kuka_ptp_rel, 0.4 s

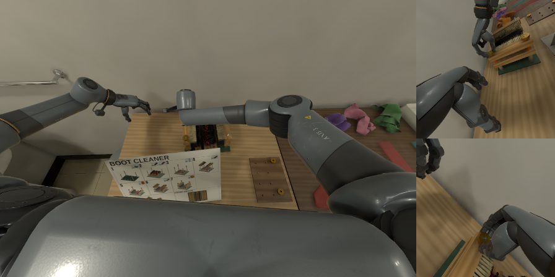R joints 72 11 -93 70 37 -53 82, 599 163 157, 0 0 -100, 96 29 0, 19, tips 13 29 123, 25 65 124, 6 64 124, -13 42 57. L joints 29 80 -54 75 -49 48 101, 541 381 192, 0 0 -100, -58 82 0, 82, tips 17 2 124, 28 -96 125, 6 -96 125, -13 -41 66. Torso joints 784. Base. Head 4 60. Camera 115 4 742, 50 3 -87, 7 -100 0

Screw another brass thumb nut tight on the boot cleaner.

R: PTP_REL {A1 -0.46, A2 -6.72, A3 1.48, A4 -6.49, A5 -0.37, A6 -12.15, A7 13.27}
R: GRIP(4.1)
L: PTP_REL {A1 -0.03, A2 -0.10, A3 -0.03, A4 -0.08, A5 -0.01, A6 -0.04, A7 -0.07}
L: GRIP(82.6)
SET_torso({t1 0.8})
